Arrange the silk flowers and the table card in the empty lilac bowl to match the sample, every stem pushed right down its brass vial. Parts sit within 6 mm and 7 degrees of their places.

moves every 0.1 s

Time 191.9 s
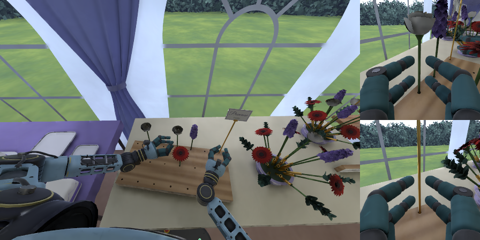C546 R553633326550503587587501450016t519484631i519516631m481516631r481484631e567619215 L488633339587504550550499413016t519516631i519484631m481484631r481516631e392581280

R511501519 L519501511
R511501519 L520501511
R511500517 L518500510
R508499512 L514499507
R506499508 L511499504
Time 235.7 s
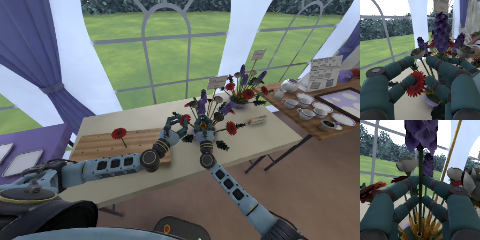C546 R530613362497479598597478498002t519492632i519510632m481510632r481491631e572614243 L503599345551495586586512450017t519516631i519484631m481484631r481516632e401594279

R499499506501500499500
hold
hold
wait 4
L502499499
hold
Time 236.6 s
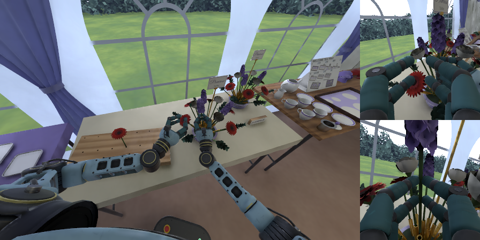C546 R530613363497478598597477498002t519492632i519510632m481510632r481491631e571614245 L503599345551495586586512449017t519516631i519484631m481484631r481516632e401594279

hold
L501500498
hold
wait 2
R502502498499500501500
R502505498498500502500
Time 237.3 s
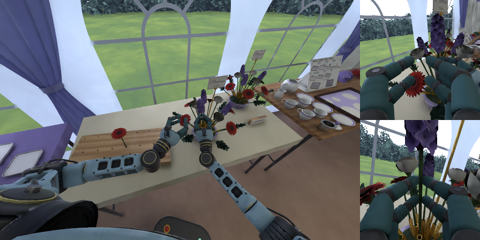C546 R531613363497479598597477498002t519492632i519510632m481510632r481491631e571614245 L503599345551495586586512449017t519516631i519484631m481484631r481516632e401594279

R503507499
R502507500
R502507500
R502507500
R502506500
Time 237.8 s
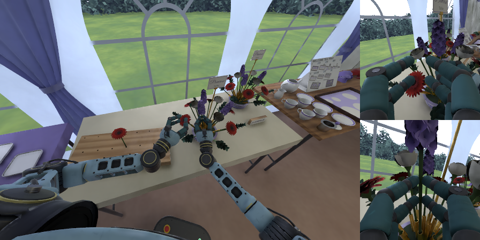C546 R531616364498480598598478498002t519492632i519510632m481510632r481491631e571614245 L503599345551495586586512449017t519516631i519484631m481484631r481516632e401594279

R502507500
R503509501
R503511502
R503514502
R503516503
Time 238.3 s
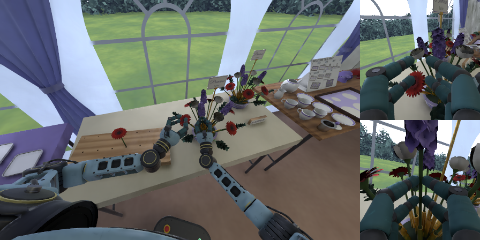C546 R532621365498480598598479498002t519492632i519510632m481510632r481491631e571613246 L503599345551495586586512449017t519516631i519484631m481484631r481516632e401594279

R504517502
R504516502
R504514502
R504512502
hold
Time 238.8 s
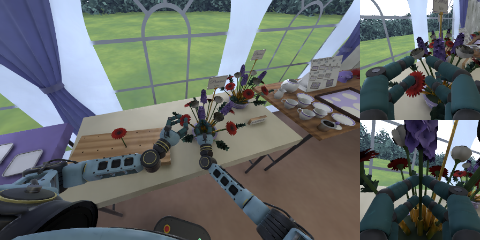C546 R533626366498480598598479498002t519492632i519510632m481510632r481491631e570612249 L503599345551495586586512450017t519516631i519484631m481484631r481516632e401594279

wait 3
Ri500493497m500494498
Rt500504498i500495498m500496498r500503498
R500500498t500501499i500498499m500499499r500501499
R500501497t500499500i500501500m500501500r500499500
R501501494t500497500i500503500m500503500r500497500
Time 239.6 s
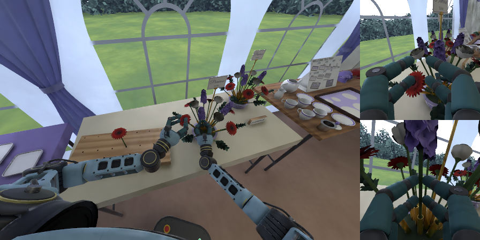C546 R534628366498480598598478498004t519491632i519511632m481511632r481490631e570612249 L503599345551495586586512449017t519516631i519484631m481484631r481516632e401594279

R501502491t500495500i500505500m500505500r500495500
R501502484t500491500i500508500m500507500r500492500
R501503477500499501500t500494499i500504499m500504499r500495500
R500501471499499502500i500501499
R499498467499499503500e514507474
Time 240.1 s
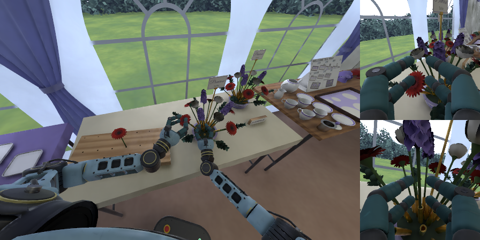C546 R534629358497481598598480499017t519483631i519517631m481516631r481484631e573614244 L503599345551495586585512449017t519516631i519484631m481484631r481516632e401594279

R497494465498499504500t500501500i500499500
R496491464498500504500
R495488460497501505500
R496486454497503507500 L500499499
R501490446495504508500
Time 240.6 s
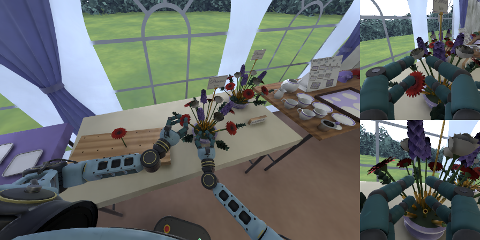C546 R532625343499485599599487499016t519484631i519516631m481517631r481484631e576617230 L503599345551495586585512449017t519516631i519484631m481484631r481516632e401594279

R508496440494504509500
R517506440493504509500e519494450
R522514445494503508500
R521516457495502506500
R516514469496501505500
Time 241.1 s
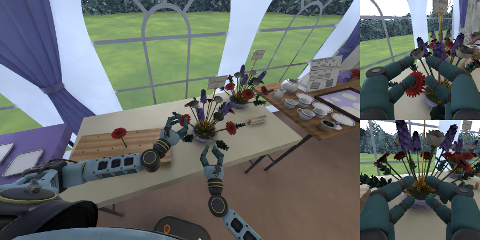C546 R538629322504495600600497496016t519484631i519516631m481517631r481484631e583615211 L503599346551495586585512449017t519516631i519484631m481484631r481516632e401594280

R510509482
hold
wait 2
R500500498
hold
B500501501
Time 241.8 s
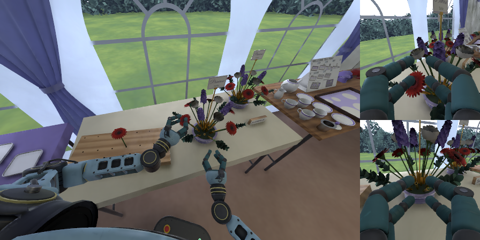C546 R540630319505496600600499495016t519484631i519516631m481517631r481484631e585613208 L503599346551495586586512449017t519516631i519484631m481484631r481516632e401594280

B498506508
B496516520
B492528535
B489539549
L494500499500500499500 B486547560
